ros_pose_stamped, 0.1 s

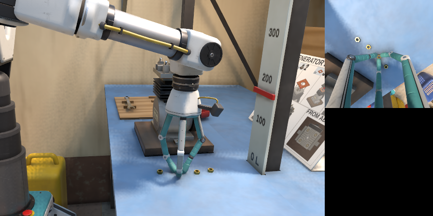R 577 -412 772, 0 0 -100, -95 -32 0, 11, tips 0 -11 200, 10 6 200, -10 6 200. Camera 443 -1052 1121, 13 95 -29, 99 -12 5
pose: {position: {x: 0.5774, y: -0.4117, z: 0.7721}, orientation: {x: -0.812, y: 0.584, z: 0.000, w: 0.000}}
gripper: {position: 0.0108}
thumb: {thumb_x: 0.0000, thumb_y: -0.0113, thumb_z: 0.1999}
index: {index_x: 0.0105, index_y: 0.0060, index_z: 0.1997}
middle: {middle_x: -0.0105, middle_y: 0.0060, middle_z: 0.1997}

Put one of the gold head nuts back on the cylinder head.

pose: {position: {x: 0.5773, y: -0.4118, z: 0.7749}, orientation: {x: -0.812, y: 0.584, z: 0.001, w: 0.000}}
gripper: {position: 0.0000}
thumb: {thumb_x: 0.0000, thumb_y: -0.0100, thumb_z: 0.1986}
index: {index_x: 0.0080, index_y: 0.0050, index_z: 0.1989}
middle: {middle_x: -0.0081, middle_y: 0.0050, middle_z: 0.1989}
